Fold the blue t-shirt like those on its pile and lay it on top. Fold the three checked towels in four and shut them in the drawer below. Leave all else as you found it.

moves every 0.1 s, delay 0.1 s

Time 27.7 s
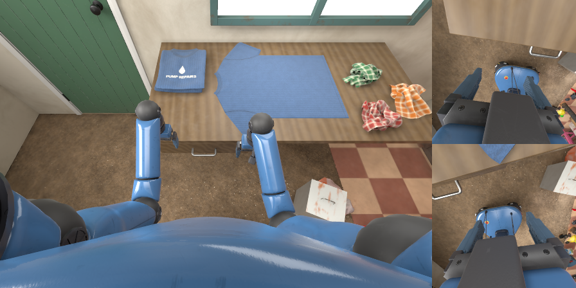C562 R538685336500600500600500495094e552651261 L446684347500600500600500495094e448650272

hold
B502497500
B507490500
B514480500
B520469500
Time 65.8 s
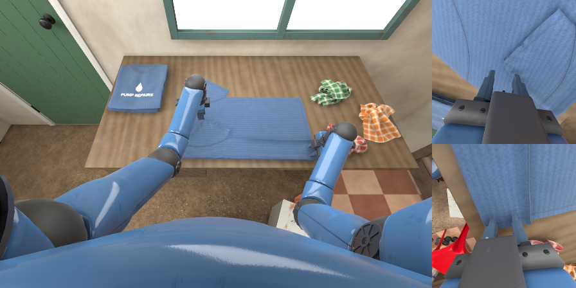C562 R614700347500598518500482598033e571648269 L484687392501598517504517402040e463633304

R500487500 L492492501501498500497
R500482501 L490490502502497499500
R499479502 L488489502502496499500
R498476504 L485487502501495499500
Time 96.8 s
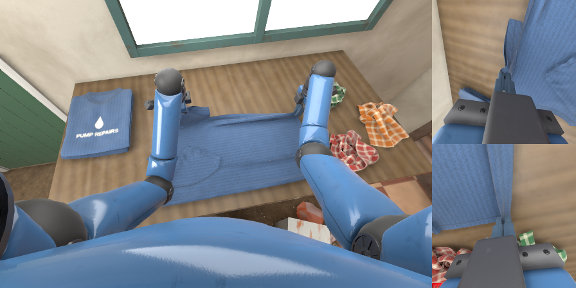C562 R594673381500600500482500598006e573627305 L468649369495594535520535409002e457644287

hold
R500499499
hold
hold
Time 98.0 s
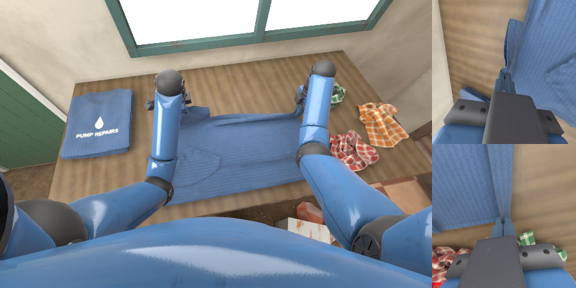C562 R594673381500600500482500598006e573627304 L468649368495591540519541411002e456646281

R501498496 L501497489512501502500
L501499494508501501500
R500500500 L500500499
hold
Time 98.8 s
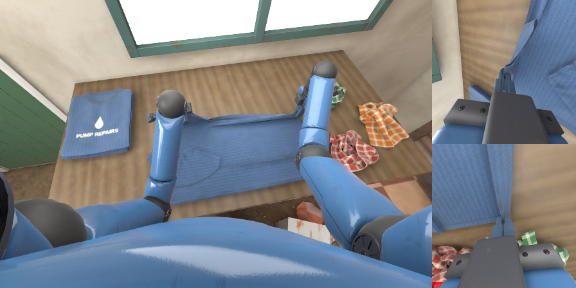C562 R594673380500600500482500598006e573628304 L468649364493585553516553417002e455649273

L500499499
hold
hold
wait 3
R500501500e500496499 Le500496497
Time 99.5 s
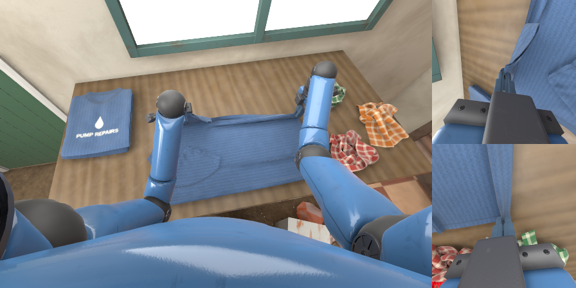C562 R594673380500600500482500598006e573628304 L468649364493585553516553417002e455649273

Re500492499 L500501500e499493495
Re500490498 Le498490493
R500500499e500488498 L500500499e498489491
Re500486498 Le497486490
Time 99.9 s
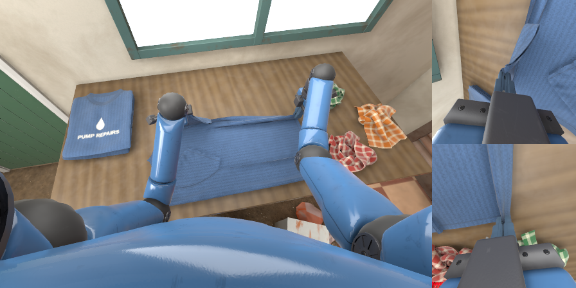C562 R594677380500600500482500598006e572628303 L468653364493585553516553417002e454649270

Re500484498 Le497484490
Re500482499 Le497483490
Re500481499 Le497482490
Re500480499 Le497482490
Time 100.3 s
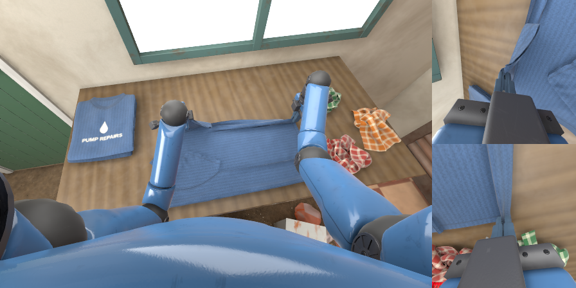C562 R594685380500600500482500598006e572628303 L468661364493585553516553417002e453650266

Re500480500 Le497481491
Re500479501 Le498481491
Re500480501 Le498482493
R500499500e500482501 Le498484494
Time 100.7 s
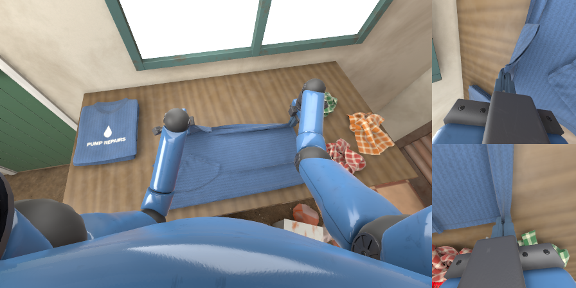C562 R594694380500600500482500598006e572628303 L468670364493585553516553417002e452651262

Re501485501 Le499487495
Re501487502 L500499500e499489497
R500499500 Le499492498
hold
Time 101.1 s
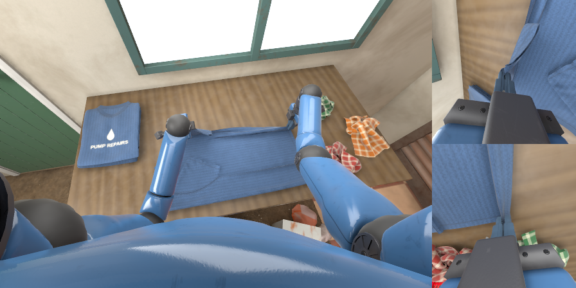C562 R594700380500600500482500598006e573628304 L468676364493585553516553417002e451652261

L500499499
hold
hold
hold
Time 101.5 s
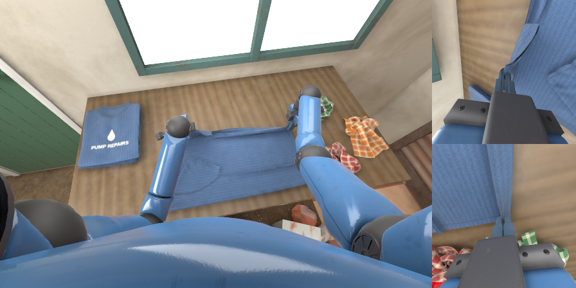C562 R594700380500600500482500598006e572628304 L468676364493585553516553417002e451652260

hold
R500499499 L500499499
L501499495499500500500
R500499498 L502500489497501500500
R501499497 L503500486496501500500
R501499496 L503500484496501500500
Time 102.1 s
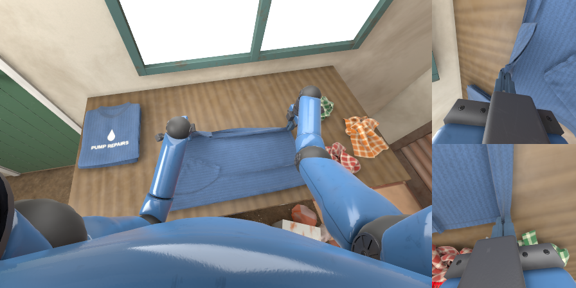C562 R594700379500600500482500598006e572629303 L469676360494587550515550415002e451652259

R501500496 L503501482496501500500
R501500496 L503502479495501501500
R501500495 L504501478495501500500
R501500495 L505501477494501500500
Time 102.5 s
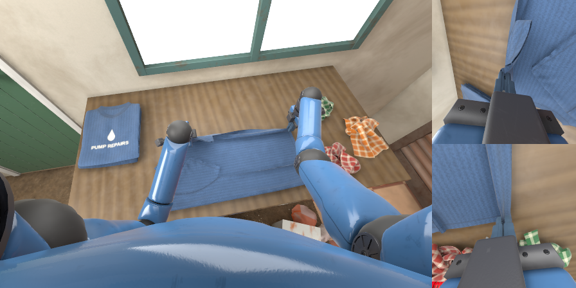C562 R595700377500600500482500598006e572631301 L471677351494590544514544411002e450653255

R501499495 L505502475494502500500
R501499495 L504503474494502500500
R501501494 L505505473493502500500
R501501494 L506507471492502500500
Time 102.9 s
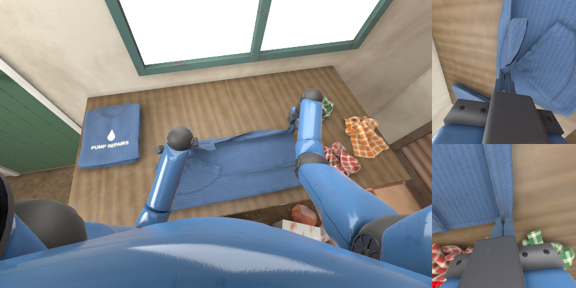C562 R595700375500600500482500598006e572633299 L473678340495593535511536407002e448653250

R501501494 L506510470492502499500
R502501494 L506513469492503499500
R501502494 L505515470492503500500
R501503494 L505516473492502500500
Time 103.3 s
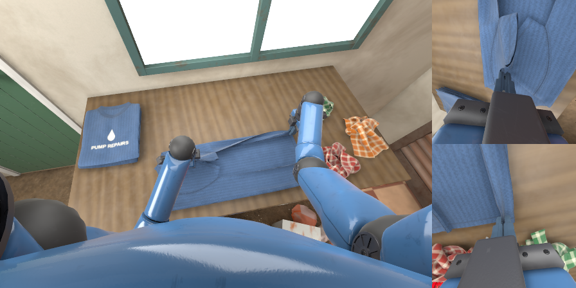C562 R595701372500600500482500598006e572634296 L475684327496597524508525403002e445653244

R501503495 L505516476492502499500
R501503496 L505516479493503499500
R501502497 L504517482493502499500
R501502497 L503517484493502499500
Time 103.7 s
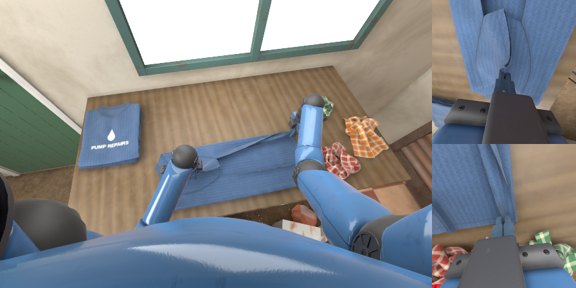C562 R596702370500600500482500598006e572636295 L477691317498599514505514401002e443652240

R500503497 L502516486494502499500
R500503498 L502516488494502500500
R501502498 L502516489494501500500
R501502498 L502515491495501499500
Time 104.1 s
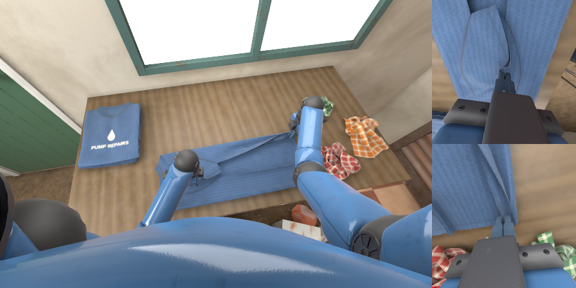C562 R596704369500600500482500598006e572636294 L478698312499600505502505400002e443652239

R500503499 L502513493496501499500
R500502499 L501511495497501499500
L500506497498501500500
L500502499
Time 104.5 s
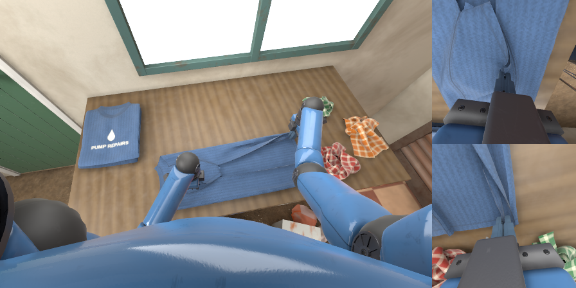C562 R596705369500600500482500598006e572636293 L479703309500600500501500400002e443652239

R500500500
hold
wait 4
L500500501
hold
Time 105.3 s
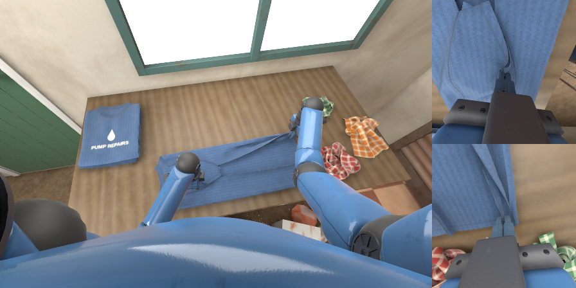C562 R596705369500600500482500598006e572636294 L479703310500600500501500400002e443652239

hold
hold
R500500499500499500504 L500500498500500500510
R501500498500499500513 L500500498500500500517
R501500497 L500501498
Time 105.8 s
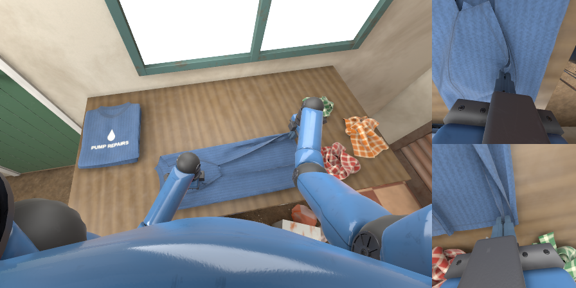C562 R596705369500600500482500598006e572637293 L479703309500600500501500400006e443652239

R501500497500500500522 L500501498500500500522
L500500498
R501499498 L500500498
hold
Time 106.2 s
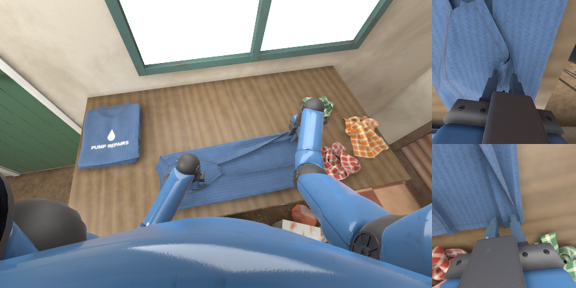C562 R597705368500600500482500598028e572637292 L479704309500600500501500400028e442652238

hold
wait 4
R500500496 L500500497
R501500493 L501501495
R502500490 L501501493
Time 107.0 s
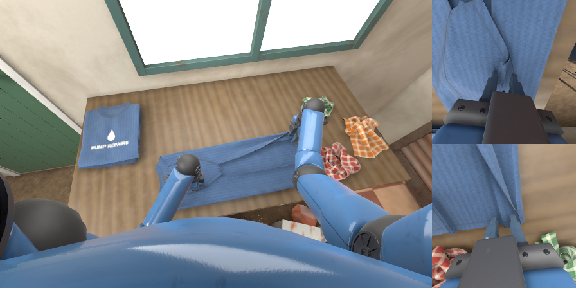C562 R597705366500600500482500598028e571638290 L479704308500600500501500400028e442652237

R502501487 L500501492
R502501486 L500501491
R502501486 L500500491
R502501486 L500500491
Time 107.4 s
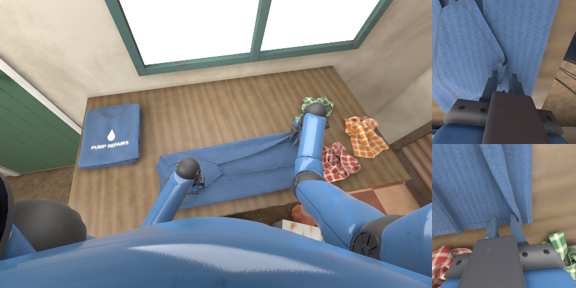C562 R598705361500600500482500598028e571641285 L479704304499600500501500400028e440651235

R502501486 L500500490
R502500487 L500500491
R502501488 L500500492
R502500490 L500500493
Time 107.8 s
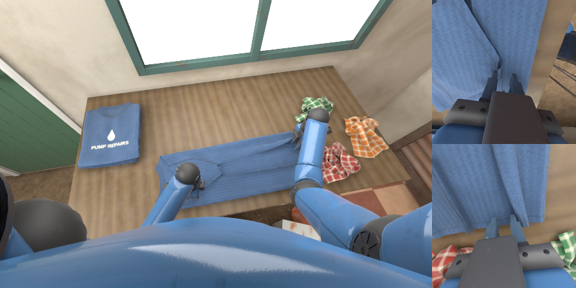C562 R599705355500600500482500598028e570644280 L479705300500600500501500400028e437651232

R501501492 L500500494
R501500496
hold
hold
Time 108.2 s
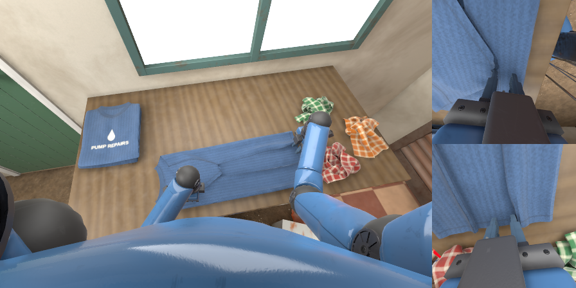C562 R599706353500600500482500598028e569645278 L479705298500600500501500400028e436650231

hold
hold
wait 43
R500496500 L500497500
R499493500 L500493500
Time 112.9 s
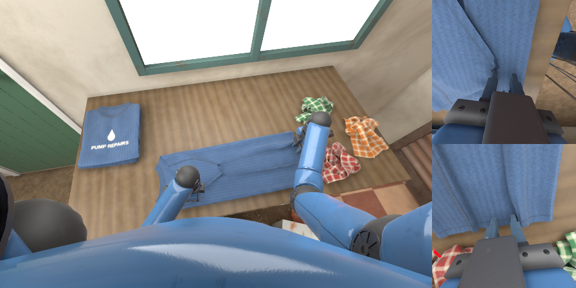C562 R599705353500600500482500598028e569645278 L479704298499600500501500400028e436650231

R499491500 L500491500
R499490500 L500491500
R499489500 L499491501
R499488500 L500490502
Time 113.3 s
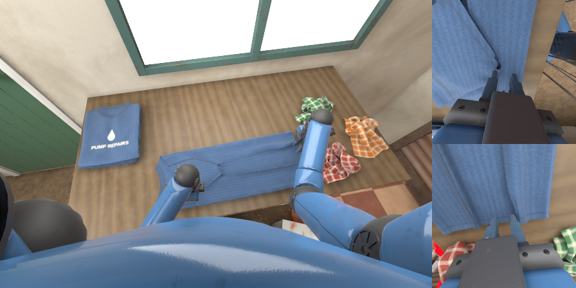C562 R599701353500600500482500598028e569645278 L479700299500600500501500400028e437650232

R499488500 L500489502
R498488501500501500500 L500489502
R498489502500502501500 L499489502500501500500
R497489502500504501503 L499490503501503500503
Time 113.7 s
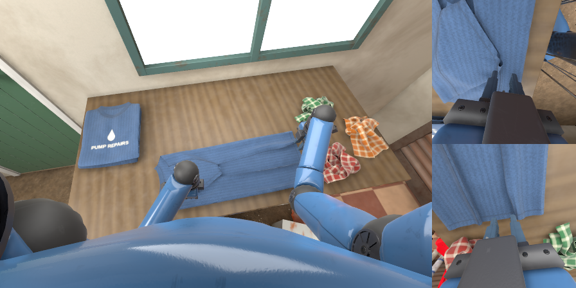C562 R598696353500600500483500599028e569645279 L479696300500600500500500400028e438651233

R495488502500506501500 L499489506501505500500
R492488502501508501505 L499489508501507500504
R489488502501509501500 L499489512501508501500
R487489503501509501500 L499489515502508501500
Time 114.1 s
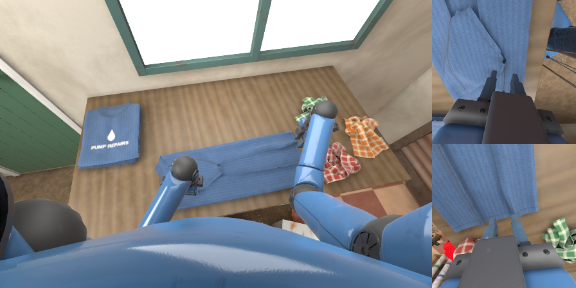C562 R595690354498600501494499600033e568645279 L478691303499600502490501400032e440651235

R484489503501510501500 L498489519502507500500
R480488503501510501503 L498489523501508500504
R476488504501510501500 L497489526501508500500
R474489505501510501500 L497488530502508501500
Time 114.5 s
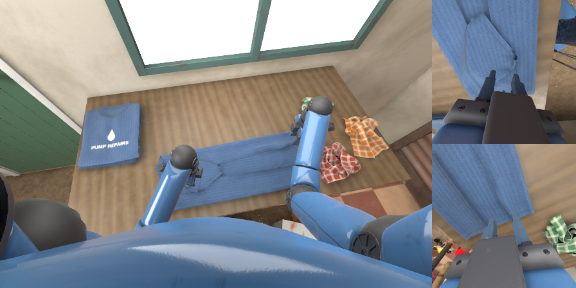C562 R586685356498600503510497599036e566645279 L477686313500600504479504402036e445652243

R471489505501510501500 L497489533502508501500
R468489505501510502504 L497489536502508500503
R465489505502510502500 L496490539502508500500
R463490505502510501500 L496490542502508501500
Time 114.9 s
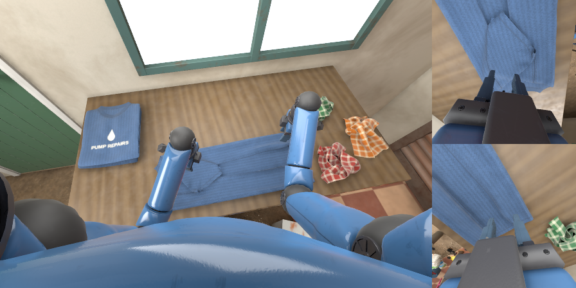C562 R572681358496600506525495597040e562646279 L476681329500600507467506406039e450653256

R461491505501510501500 L496490543502508501500
R460491506501509502503 L496491545502507500504
R459491507501509502500 L496491547502507500500
R458492506501509501500 L496492547502507500500
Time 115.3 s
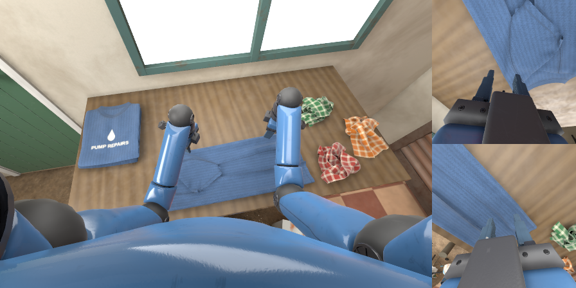C562 R555677361496600509539494592043e556645280 L474677349500600509456508411043e454649273

R457493506501509501500 L495492548502507500500
R457494506501508501503 L495493548502507500500
R458494506501508502500 L496494547502507501500
R459495506501508502500 L496494546502506501504
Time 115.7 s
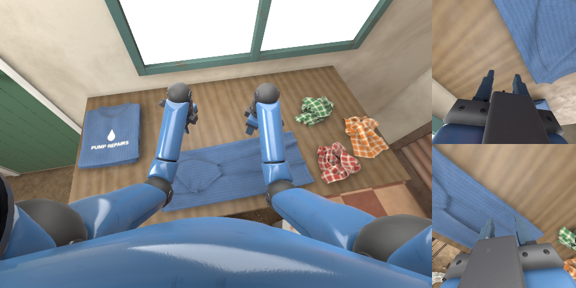C562 R536674363496599511551493586046e550644283 L473675370501599511446510416043e457643290

R461496505501507501500 L496494544502505500500
R463496505501506501500 L496495542502505500500
R464496505501506501500 L496496540502505500500
R466497504501505501503 L497496537501504500500
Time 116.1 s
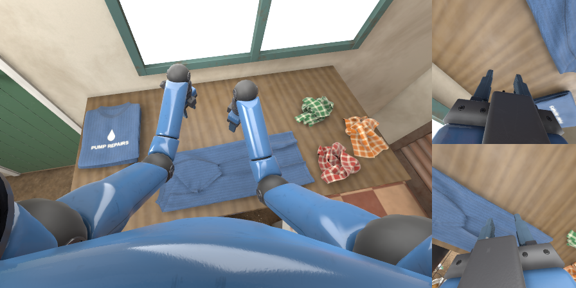C562 R519672366496599512560492580046e543641287 L471672389502599513440511421047e457633305

R469497504500505501500 L497497534501504500500
R474497504500505501500 L498497530502504500500
R485499502 L499498518
R495500500
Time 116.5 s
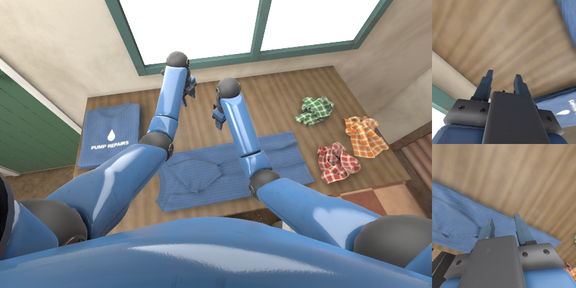C562 R508672367496599513564493576049e538639289 L470672401502599514436512424047e457624315

R500499499
hold
hold
hold
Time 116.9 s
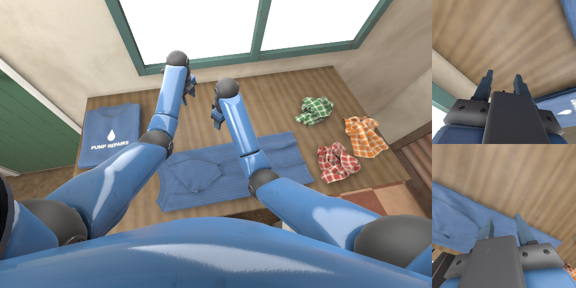C562 R508671368496599513564493576049e538639289 L470671401502599514436512424047e457624315

hold
hold
hold
B499499494
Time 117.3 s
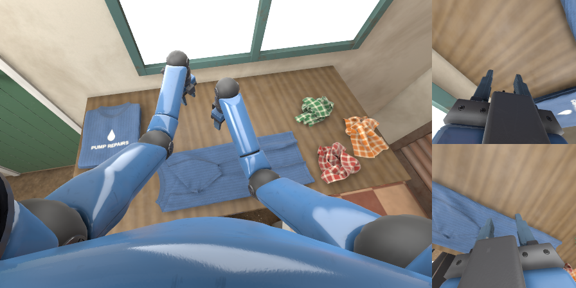C562 R508672367496599513564493576049e538639289 L470671401502599514436512424047e457624314

B498499482
B497498469
B496497458
B495495448
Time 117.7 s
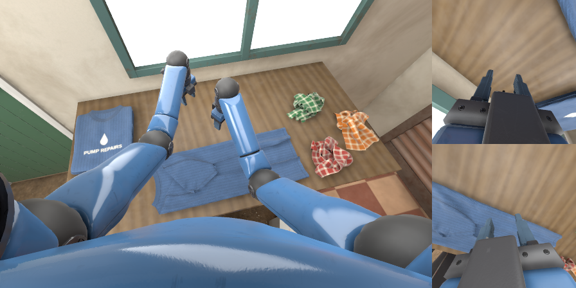C562 R508672367496599513564493576049e539639289 L470672401503599514436512424047e458624314

B494495439
B493495433
B493494428
B492494425
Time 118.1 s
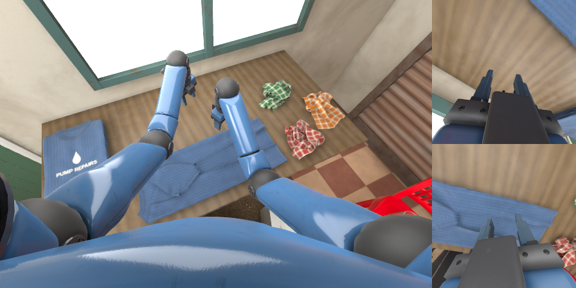C562 R508672367496599513564493576049e538639289 L470672401502599514436512424047e457624314

B492494424
B493495426
B494495429
L499500500 B494495435
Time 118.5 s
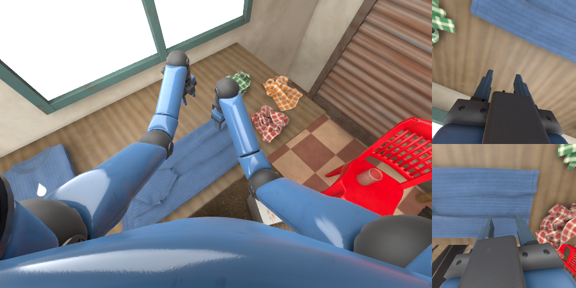C562 R508671367496599513564493576049e538639289 L470671401502599514436512424047e457624315

B494495443
B495496453
L499499499500500500500 B496497463
B498498475
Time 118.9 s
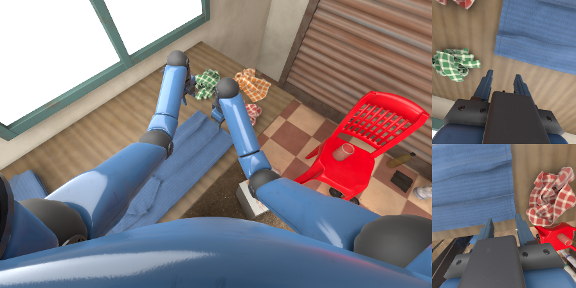C562 R508671368495599513564493576049e538639289 L470671401502599514436512424047e457624315

B499499487
hold
hold
hold
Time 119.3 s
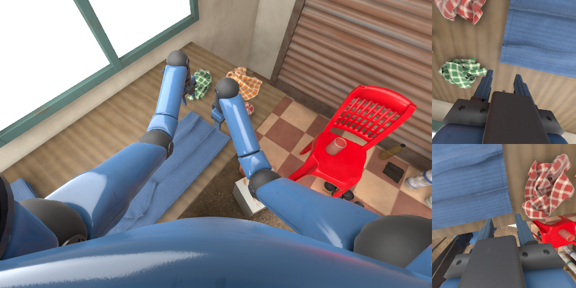C562 R508672367496599513564493576049e538639289 L470672401502599514436512424047e457624314

hold
hold
hold
R500505500e500505500 L500505500e500505500
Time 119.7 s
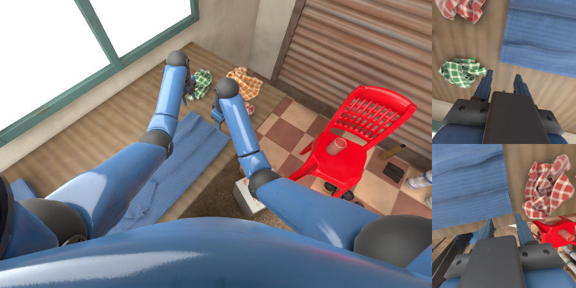C562 R508671368496599513564493576049e538639289 L470671401502599514436512424047e457624315

R500512500e500513500 L500512500e500513500
R500519500e500519500 L499519500e500519500
R500524500e500521499 L500524500e500521500
R500526500e500521499 L500526500e500521499
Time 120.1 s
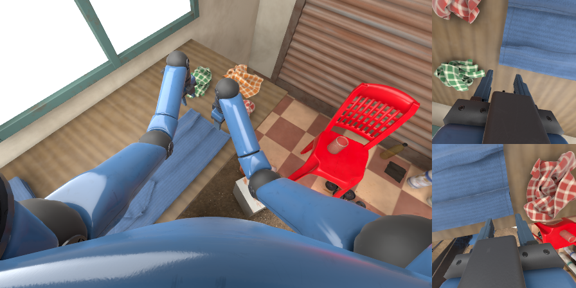C562 R508673367496599513564493576049e538639289 L470673401502599514436512424047e457624314

R500522500e500521499 L501522500e500520500
R500519500e500520500 L500519500e500520500
R500519499e500520500 L500519500e500520500
R500519500e500520500 L500519499e500520500
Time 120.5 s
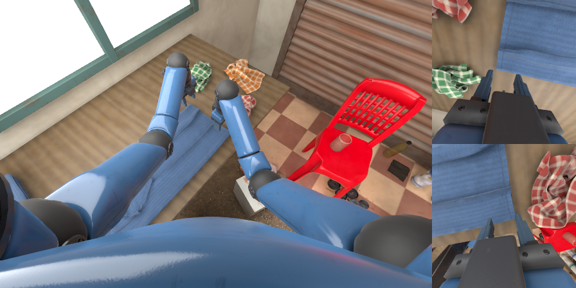C562 R508673367496599513564493576049e538639289 L470673401502599514436512424047e457624315

R500518500e500520501 L500518500e500520500
R500513500e499519502 L500513500e500520501
R500506500e499511502 L500506500e500512501
hold
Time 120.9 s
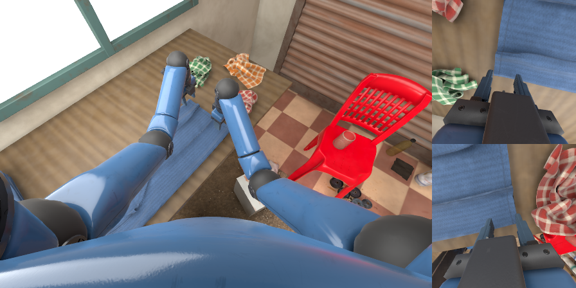C562 R508671367496599513564493576049e538639289 L470671401502599514436512424047e457624314

R500499499
hold
L500500499
R500501500 L500501500
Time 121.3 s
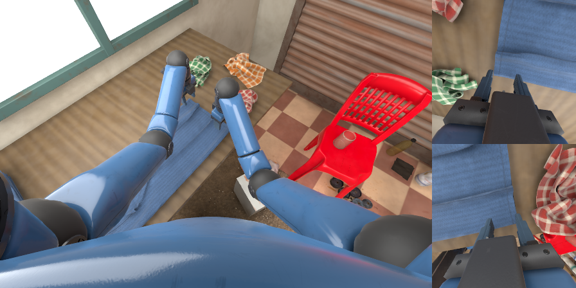C562 R508671368496599513564493576049e538639289 L470671401502599514436512424047e457624315

R501505501498500499500 L500505501498500500500
R503510501496500499500 L500510502496500501500
R504514501494500498500 L500514503494500501500
R504518500493500498500 L500517503493500501500
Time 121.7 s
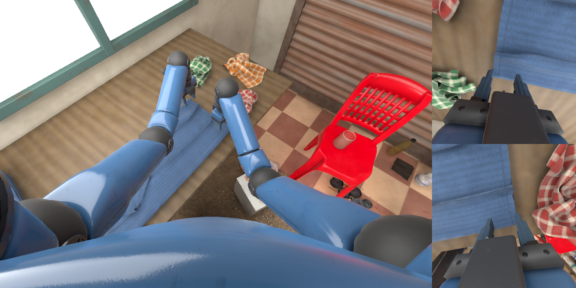C562 R509675368498600507564496576049e538637291 L470675402501600508436507424047e458620318

R503518500494500498500 L499518501493500501500
R501518499495500498500 L500518500494500501500
R500515499 L500515499
R500512499 L500512499
